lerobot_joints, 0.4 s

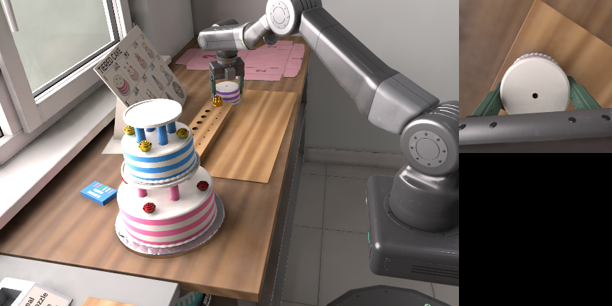R joints 37 72 31 -4 68 22, 631 -525 39, 9 -14 -99, -84 -54 0, 87. Torso joints 404. Base. Camera 282 734 612, 23 -81 -53, -97 -24 -6
{"j1.pos": 36.8, "j2.pos": 71.9, "j3.pos": 31.1, "j4.pos": -3.8, "j5.pos": 67.8, "j6.pos": 21.8, "grip.pos": 79, "t1.pos": 404.5, "forward.pos": 0.0, "left.pos": 0.0, "turn_left.pos": 0.0}

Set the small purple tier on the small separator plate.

{"j1.pos": 36.7, "j2.pos": 71.0, "j3.pos": 30.5, "j4.pos": -3.7, "j5.pos": 69.4, "j6.pos": 21.7, "grip.pos": 75, "t1.pos": 404.5, "forward.pos": 0.0, "left.pos": 0.0, "turn_left.pos": 0.0}
